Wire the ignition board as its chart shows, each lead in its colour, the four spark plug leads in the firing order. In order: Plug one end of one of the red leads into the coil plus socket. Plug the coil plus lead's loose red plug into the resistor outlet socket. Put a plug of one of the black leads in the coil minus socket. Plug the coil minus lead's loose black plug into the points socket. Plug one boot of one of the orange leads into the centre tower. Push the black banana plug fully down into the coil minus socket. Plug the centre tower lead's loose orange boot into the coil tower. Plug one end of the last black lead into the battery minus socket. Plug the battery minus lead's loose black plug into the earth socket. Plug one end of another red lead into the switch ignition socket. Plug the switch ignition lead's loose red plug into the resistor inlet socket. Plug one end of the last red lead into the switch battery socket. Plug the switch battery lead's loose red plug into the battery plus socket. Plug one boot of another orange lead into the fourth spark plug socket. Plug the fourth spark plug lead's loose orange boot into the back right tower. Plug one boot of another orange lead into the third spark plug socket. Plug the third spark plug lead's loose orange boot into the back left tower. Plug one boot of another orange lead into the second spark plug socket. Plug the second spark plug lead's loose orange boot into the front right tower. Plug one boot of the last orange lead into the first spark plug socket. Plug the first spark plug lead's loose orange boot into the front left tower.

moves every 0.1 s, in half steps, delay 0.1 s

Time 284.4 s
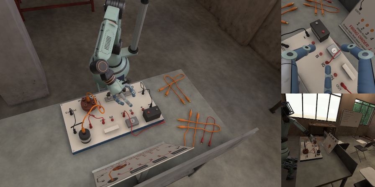C551 R511714409563575477450516415074t500456647i539522647m461522647e483633502

R561500486474444525500
R562500487472444524500
R562498487473444522500
R562498487473444522500
R564500485472444521500
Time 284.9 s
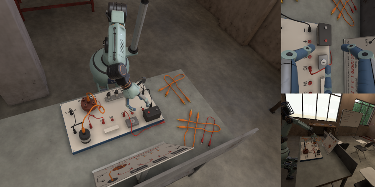C551 R528714406553584488502485401074t500455647i539522647m461522647e486636495

R565500486472444521500
R564500488472444521500
R565498486472442521500
R567498488472442521500
R570500487470444523500
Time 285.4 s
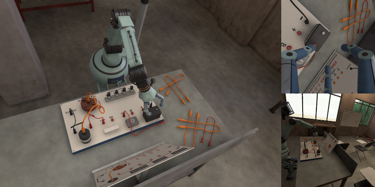C551 R545714402540591490557467425074t500455647i539522647m461522647e493640489

R568502486470444523500
R561508488473444522500
R554518491476444525500
R546532492478444529500
R536546495480446530500
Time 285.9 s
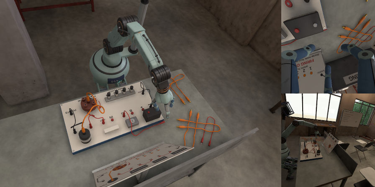C551 R562716399525595484593471476074t500455647i539522647m461522647e503646483

R525560496483446532500
R517566498488448536500
R511562498490454533500
R508554499492462527500
R507538500496472519500
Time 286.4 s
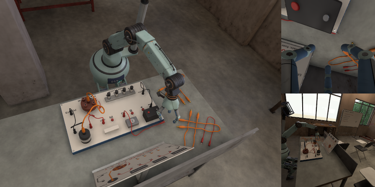C551 R568732397505598478596501527074t500455647i539522647m461522647e513655479

R504522501496484512500
R502510501498492506500
R500504500
hold
hold
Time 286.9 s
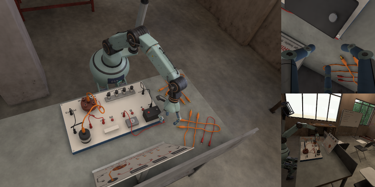C551 R569738397498597476590512542074t500455647i539522647m461522647e517657478

R497512500
R497528500
R497544500
R494554501
R494548501
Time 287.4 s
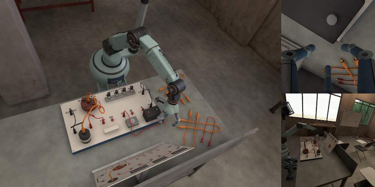C551 R568744397498597476590512541074t500455647i539522647m461522647e517658477

R497538500
R500524500
R501512496
R504502488
R506500479
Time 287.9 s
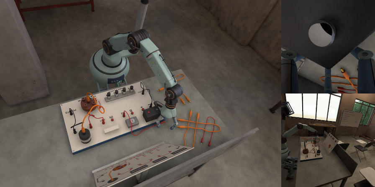C551 R567753397498597476590512541074t500455647i539522647m461522647e518661475

R503502472
R500500467
R495500464
R493500462
R493500462
